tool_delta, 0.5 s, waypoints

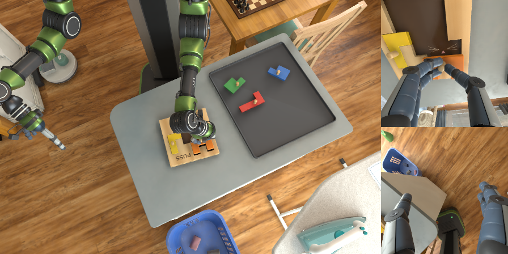R -587 922 258, -2 94 -33, -93 10 36, 126, tips 0 -75 146, 12 74 147, -12 74 147. L 3 1033 286, -5 100 0, 100 5 6, 2, tips 0 7 145, 12 -11 147, -12 -12 147. Base. Camera 1110, -4 95 31, 100 4 0

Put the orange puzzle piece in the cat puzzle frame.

R500500500 L500500507500500500498t500494497i500505498m500506498 B500500500
